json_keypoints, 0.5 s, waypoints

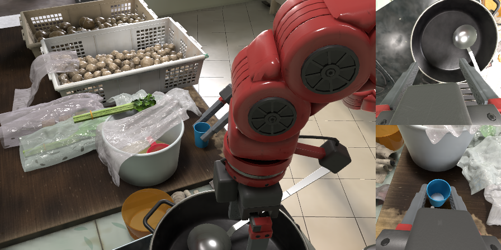R 661 -225 48, 74 23 -63, 29 -96 0, 40. L 673 236 257, 0 0 -100, 0 -100 0, 80. Camera 771 503 678, -8 -77 -64, -100 10 0
{"right": {"points": [572.4, -251.8, 124.5, 652.5, -196.1, 48.5, 669.9, -253.4, 48.4]}, "left": {"points": [673.1, 236.2, 377.2, 672.9, 186.1, 257.2, 672.9, 286.1, 257.1]}}

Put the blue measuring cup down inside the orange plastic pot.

{"right": {"points": [581.3, -136.2, 168.6, 661.9, -81.4, 93.0, 679.0, -136.0, 93.2]}, "left": {"points": [672.5, 236.7, 377.0, 672.3, 186.6, 257.0, 672.3, 286.6, 257.0]}}
